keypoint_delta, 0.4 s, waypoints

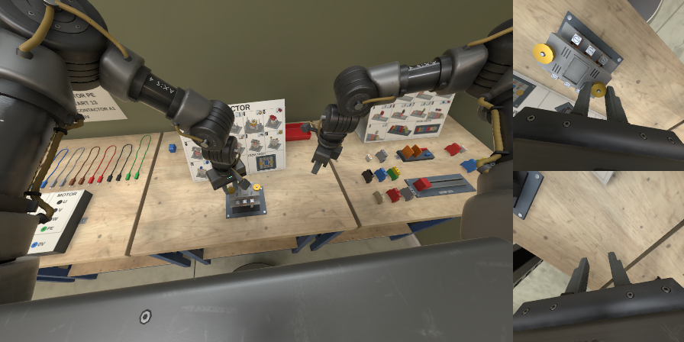R 217 496 368, 0 100 -1, 49 0 87, 34. L -91 528 294, 0 100 0, -86 0 -52, 24. Base. Head -7 55. Camera 648, 0 82 57, 100 0 0

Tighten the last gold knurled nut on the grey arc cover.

R500500500 L500499500487500493514500508 E500500
